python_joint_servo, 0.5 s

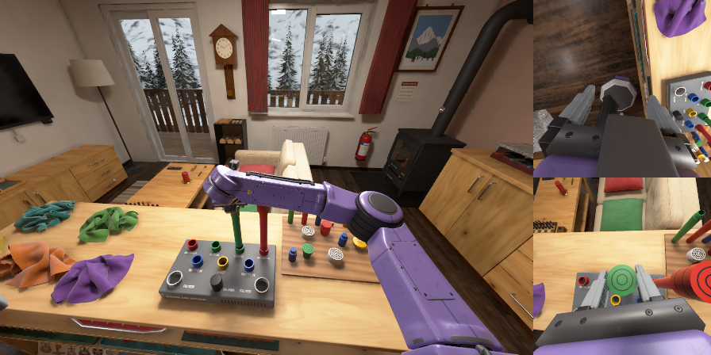R joints 97 20 95 90 26 109 42, 612 -35 308, 59 -9 -80, -15 -99 0, 46. L joints 167 94 41 110 -13 -160 137, 381 464 330, 0 0 -100, 72 -69 0, 94. Torso joints 774. Base. Camera 137 -23 711, 81 -22 -54, -26 -97 0
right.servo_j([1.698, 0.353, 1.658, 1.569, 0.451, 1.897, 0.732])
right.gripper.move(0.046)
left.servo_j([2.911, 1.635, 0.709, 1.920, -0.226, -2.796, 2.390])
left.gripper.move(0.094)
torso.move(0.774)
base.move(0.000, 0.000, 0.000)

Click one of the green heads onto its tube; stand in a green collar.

right.servo_j([1.675, 0.359, 1.649, 1.579, 0.439, 1.878, 0.750])
right.gripper.move(0.036)
left.servo_j([2.911, 1.635, 0.710, 1.921, -0.226, -2.797, 2.391])
